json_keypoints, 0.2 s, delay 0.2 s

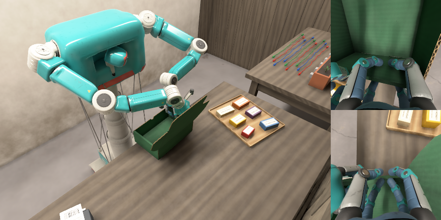R 448 186 876, 2 51 -86, 70 -62 -35, 17, tips 0 -17 123, 16 0 123, 0 14 122, -13 0 122. L 374 176 828, 25 1 -97, -64 -75 -17, 14, tips 0 16 121, 17 0 121, 0 -12 121, -12 0 120. Base. Camera 992 -467 1676, -55 50 -67, 69 73 -2
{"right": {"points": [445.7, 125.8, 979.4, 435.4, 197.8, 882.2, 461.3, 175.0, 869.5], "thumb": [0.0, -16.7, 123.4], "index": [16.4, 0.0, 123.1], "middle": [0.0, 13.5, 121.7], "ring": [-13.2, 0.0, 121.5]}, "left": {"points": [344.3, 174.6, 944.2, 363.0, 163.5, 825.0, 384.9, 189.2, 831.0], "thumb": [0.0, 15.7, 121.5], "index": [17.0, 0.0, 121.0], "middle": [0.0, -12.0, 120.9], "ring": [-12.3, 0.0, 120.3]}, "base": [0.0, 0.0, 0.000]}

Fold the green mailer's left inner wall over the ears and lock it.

{"right": {"points": [446.7, 124.8, 968.3, 431.7, 200.2, 873.0, 466.1, 169.8, 856.1], "thumb": [0.0, -16.8, 123.4], "index": [16.2, 0.0, 123.4], "middle": [0.0, 25.0, 126.7], "ring": [-26.7, 0.0, 126.5]}, "left": {"points": [345.1, 174.7, 944.0, 363.3, 163.0, 824.6, 385.9, 189.5, 830.7], "thumb": [0.0, 17.1, 121.5], "index": [18.0, 0.0, 120.6], "middle": [0.0, -12.8, 121.3], "ring": [-13.3, 0.0, 120.0]}}
